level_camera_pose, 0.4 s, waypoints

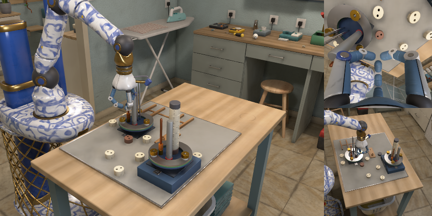R -137 548 1096, -2 100 1, -55 0 -83, 13, tips 0 -15 132, 13 7 133, -12 8 133. Base. Camera 1538, 1 45 90, 100 -1 0
R466637524498600501445500417013t500500500i500500500m500500500 B500500500

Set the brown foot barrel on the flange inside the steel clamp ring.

R467640523499600500435499424013i500500499m499500500
